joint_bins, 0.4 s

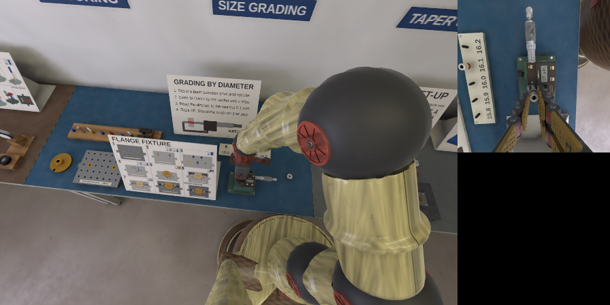R joints -39 0 42 118 1 21 -61, 316 235 116, -1 1 -100, -99 -16 0, 14. Torso joints 272. Camera 34 211 941, 40 11 -91, 27 -96 0

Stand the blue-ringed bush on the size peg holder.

134 128 118 120 127 147 123 0 128
